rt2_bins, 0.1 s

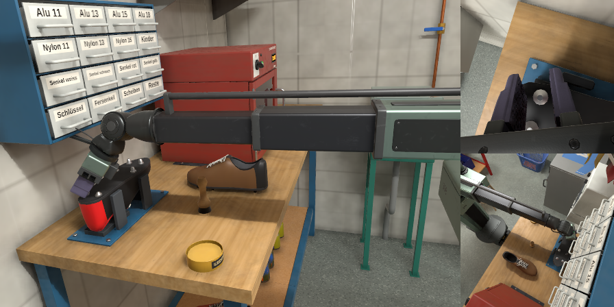R 960 114 132, 57 27 -78, 46 -89 3, 28. Base. Camera 339 727 474, 33 -88 -34, -94 -33 -6

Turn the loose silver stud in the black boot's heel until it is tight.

0 128 129 128 128 129 150 180 128 128 128
